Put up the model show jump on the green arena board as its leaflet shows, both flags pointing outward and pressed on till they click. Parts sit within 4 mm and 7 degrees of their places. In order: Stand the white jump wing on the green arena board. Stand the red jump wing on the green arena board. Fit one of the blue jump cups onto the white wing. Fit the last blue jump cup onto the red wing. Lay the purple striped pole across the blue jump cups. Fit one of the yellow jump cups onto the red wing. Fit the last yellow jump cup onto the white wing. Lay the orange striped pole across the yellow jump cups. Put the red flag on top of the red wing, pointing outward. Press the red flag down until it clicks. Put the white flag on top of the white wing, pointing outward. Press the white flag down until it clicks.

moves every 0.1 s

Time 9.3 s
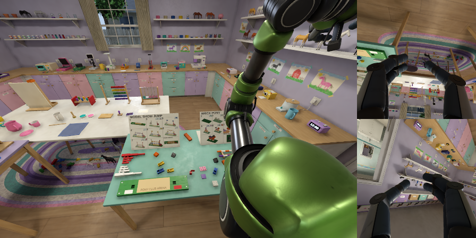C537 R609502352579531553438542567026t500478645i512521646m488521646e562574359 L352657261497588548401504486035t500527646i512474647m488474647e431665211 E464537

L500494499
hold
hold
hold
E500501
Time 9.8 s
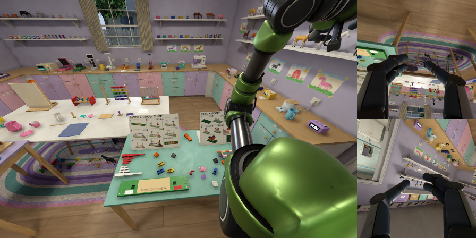C538 R609502352579531553438542567026t500478645i512521646m488521646e562573359 L352657261497588548401504486035t500527646i512474647m488474647e431664211 E464537

E502514
E506539
E510563
E511573
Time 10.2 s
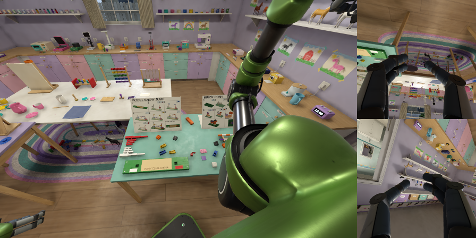C547 R612498350580531551440542568026t500478645i512521646m488521646e566569359 L353653266498588548401504489035t500527646i512474647m488474647e430661214 E466547

E508558
hold
hold
hold
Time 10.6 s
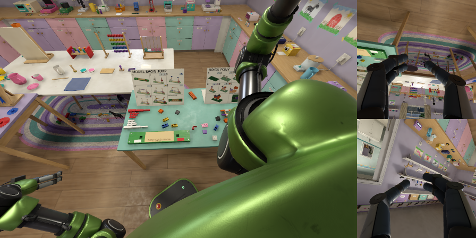C556 R615495349581531550442542570026t500478645i512521646m488521646e568566359 L354650271499588548400504491035t500527646i512474647m488474647e430657218 E467556

hold
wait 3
E511501
E536503
E569505
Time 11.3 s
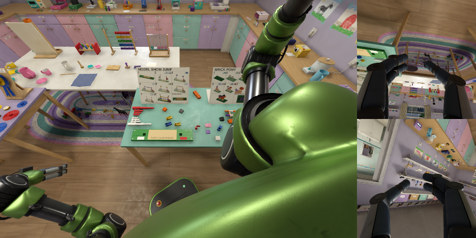C557 R624495340585531543447542574026t500478645i512521646m488521646e578566353 L358649283503588548400504499035t500527646i512474647m488474647e429657223 E471556

E594506
E601507
E585506
E554504
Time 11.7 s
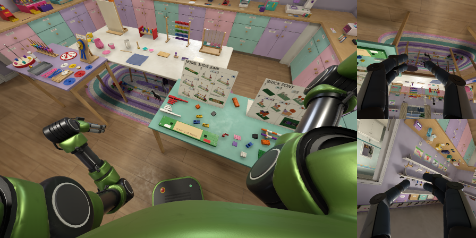C558 R656494283595531507480542589026t500478645i512521646m488521646e619566313 L389649333521588543407504538035t500527646i512474647m488474647e431657250 E494558

hold
hold
hold
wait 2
L499500499
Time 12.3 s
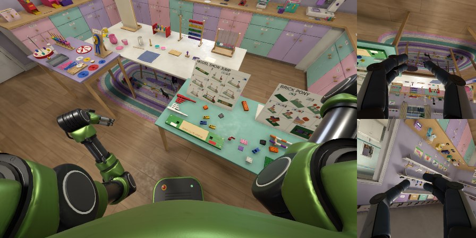C559 R658494274595531501485542590026t500478645i512521646m488521646e624565306 L395649339524588542410504543035t500527646i512474647m488474647e432657254 E498558

B501500499
B504502492
B511505479
R498499500 B519508464
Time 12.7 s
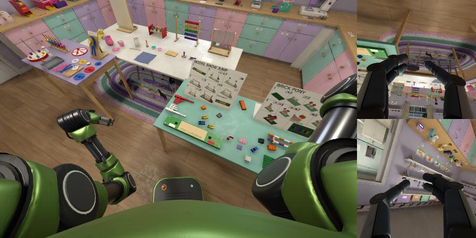C558 R658494274595531501485541590026t500478645i512521646m488521646e623566308 L394649340523588542410504543035t500527646i512474647m488474647e432657254 E498558

B526511451
B531513441
B535514433
B538514429
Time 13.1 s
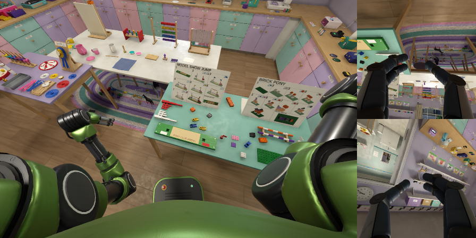C559 R658494274595531501485542590026t500478645i512521646m488521646e623565308 L395649339524588542410504543035t500527646i512474647m488474647e433657251 E498558

B538514427
B537514428
B535514432
B532513440
